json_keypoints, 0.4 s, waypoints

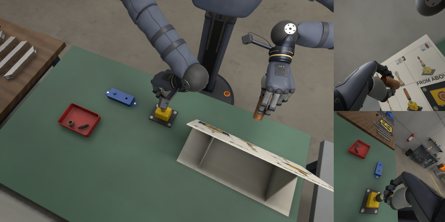R 538 -95 161, 0 0 -100, -39 -92 0, 3, tips 17 35 124, 23 47 123, 8 60 127, -10 43 56, -22 42 51. L 521 219 243, 47 6 -88, -87 -12 -47, 20, tips 14 -27 124, 24 -63 125, 6 -62 125, -10 -43 56, -22 -42 51. Camera 909 50 830, -43 -15 -89, -33 94 0
{"right": {"points": [538.4, -94.9, 281.0, 542.7, -84.2, 161.0, 533.6, -105.8, 161.0], "thumb": [16.7, 35.0, 123.9], "index": [23.0, 47.4, 123.2], "middle": [7.6, 59.5, 126.7], "ring": [-10.3, 43.1, 56.2], "little": [-22.0, 42.1, 50.9]}, "left": {"points": [465.0, 211.7, 348.7, 503.7, 216.6, 233.5, 538.4, 221.4, 252.3], "thumb": [14.1, -27.5, 123.8], "index": [24.2, -62.7, 125.0], "middle": [6.3, -61.7, 124.6], "ring": [-9.7, -42.7, 56.0], "little": [-21.9, -41.9, 51.0]}}

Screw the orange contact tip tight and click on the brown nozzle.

{"right": {"points": [534.7, -94.3, 281.4, 542.3, -74.8, 161.4, 526.4, -113.1, 161.3], "thumb": [15.6, 29.3, 123.9], "index": [23.9, 67.4, 124.6], "middle": [6.7, 65.0, 125.6], "ring": [-10.2, 42.1, 59.4], "little": [-21.0, 39.1, 55.1]}, "left": {"points": [462.7, 212.0, 349.9, 508.3, 217.8, 238.3, 529.7, 220.7, 250.0], "thumb": [16.6, -44.5, 118.7], "index": [21.3, -51.0, 121.0], "middle": [6.0, -55.6, 122.4], "ring": [-10.2, -42.3, 56.1], "little": [-21.3, -41.1, 51.7]}}
